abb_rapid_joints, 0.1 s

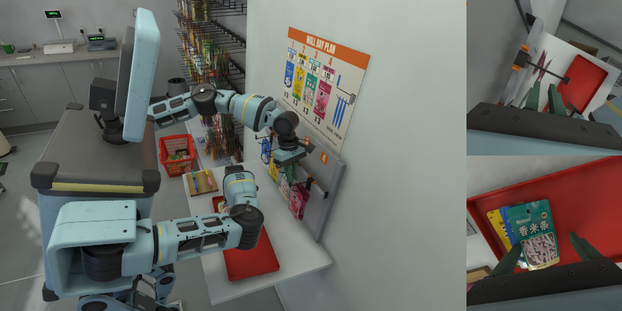R joints 94 -1 -100 79 76 -78 -92, 427 82 831, 0 1 -100, -9 -100 -1, 96. L joints 127 1 -112 55 123 -67 150, 611 -37 1071, 11 -27 -96, -97 -23 -5, 17. Torso joints 463. Base. Camera 207 -622 1674, 24 77 -59, 96 -29 0
T_ROB_R: MoveAbsJ [94.0,-1.5,-99.6,79.0,76.4,-77.9,-91.7], vmax, fine, tool0;
T_ROB_R: g_MoveTo 95.7;
T_ROB_L: MoveAbsJ [127.1,1.2,-112.3,54.9,123.3,-67.3,149.8], vmax, fine, tool0;
T_ROB_L: g_MoveTo 17.3;
Set_torso [462.7];
Set_base [0.0,0.0,0.0];

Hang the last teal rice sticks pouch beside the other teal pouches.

T_ROB_R: MoveAbsJ [94.1,0.7,-99.7,81.5,76.2,-77.9,-91.4], vmax, fine, tool0;
Set_base [0.2,0.0,0.0];
